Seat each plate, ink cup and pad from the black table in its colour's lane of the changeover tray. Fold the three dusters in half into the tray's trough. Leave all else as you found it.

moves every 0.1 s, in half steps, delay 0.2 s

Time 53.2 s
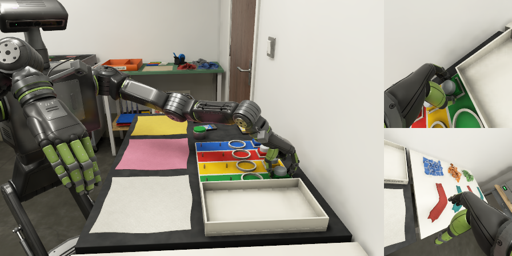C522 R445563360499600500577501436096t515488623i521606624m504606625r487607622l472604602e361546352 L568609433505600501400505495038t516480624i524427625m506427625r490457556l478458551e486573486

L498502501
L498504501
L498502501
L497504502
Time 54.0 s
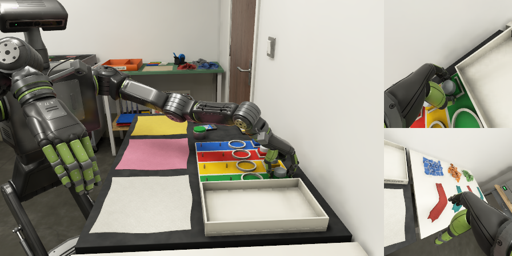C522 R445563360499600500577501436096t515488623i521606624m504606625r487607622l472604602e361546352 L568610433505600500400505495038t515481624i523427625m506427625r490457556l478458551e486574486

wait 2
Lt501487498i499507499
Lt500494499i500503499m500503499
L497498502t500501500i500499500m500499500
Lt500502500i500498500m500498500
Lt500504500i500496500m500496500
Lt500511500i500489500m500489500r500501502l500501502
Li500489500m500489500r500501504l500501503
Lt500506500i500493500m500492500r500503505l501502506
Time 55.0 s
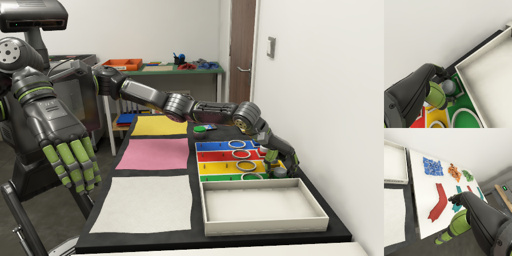C522 R445563360499600500577501436096t515488623i521606624m504606625r487607622l472604602e361546352 L567611433505600500400505495049t515486624i523422625m506422625r490457556l478458551e486574486

Lm500498500r500501506l500501504
Ll500500503
Lr500499503l500500502
Lr500500502
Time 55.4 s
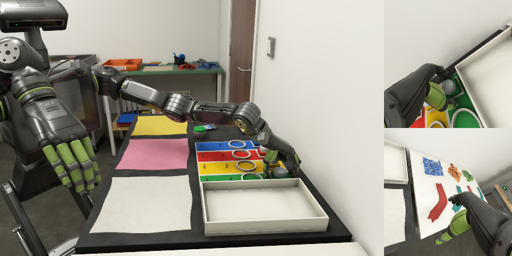C522 R445563360499600500577501436096t515488623i521606624m504606625r487607622l472604602e361546352 L567611433505600500400505495062t514492624i523415625m507414625r490460562l478460556e486574486

Lr500500502
Ll500500501
Lr500501501
L498492501
L498482501
L497470502l501501501
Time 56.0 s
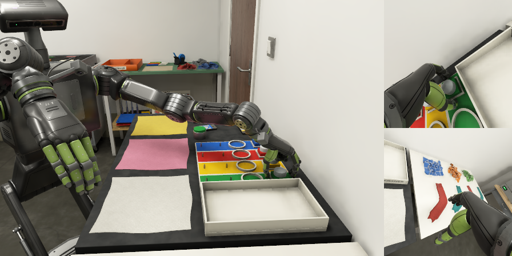C522 R445563360499600500577501436096t515488623i521606624m504606625r487607622l472604602e361546352 L568610433505600500400505495062t514492624i523415625m507415625r490460566l478460559e486574486

L497460502
L497456502
L498454501
L498462501
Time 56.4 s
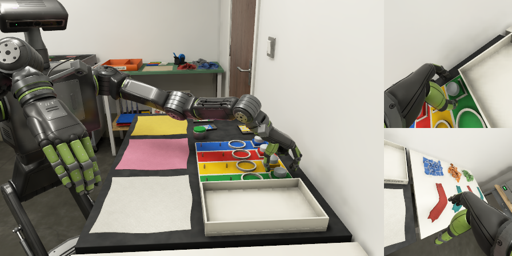C522 R445563360499600500577501436096t515488623i521606624m504606625r487607622l472604602e361546352 L567603433505600500400505495062t514492624i523415625m507415625r490460566l479461559e487570486

L498472501
L497484502
hold
hold
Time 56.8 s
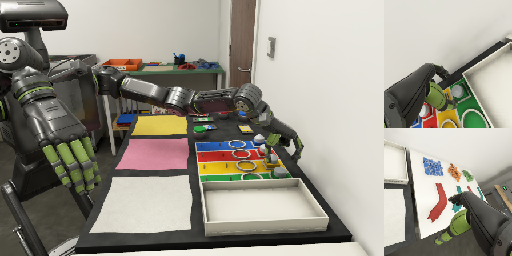C522 R445563360499600500577501436096t515488623i521606624m504606625r487607622l472604602e361546352 L567597433505600500400505495062t514492624i523415625m507415625r490460566l479461559e487567485

L500498503
hold
L498496504t501502500i500498500m500498500
L497496520
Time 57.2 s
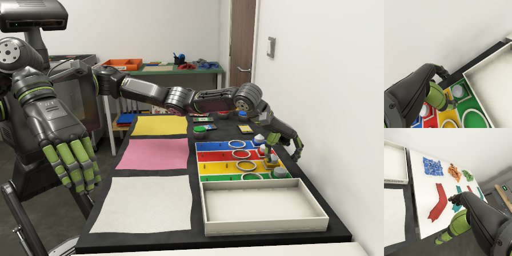C522 R445563360499600500577501436096t515488623i521606624m504606625r487607622l472604602e361546352 L568597433505600500400505495062t514492624i523415625m507415625r490460566l479461559e487567485

L495498538
L494498553
L495496562
L495496570
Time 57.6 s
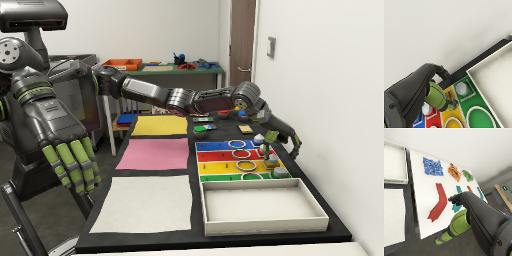C522 R445563360499600500577501436096t515488623i521606624m504606625r487607622l472604602e361546352 L567597438505600501400505495065t515493624i523413625m507413625r490460566l479461559e488570490

L495498572501498502500
L494498571
L494496571
L495496572498500501500
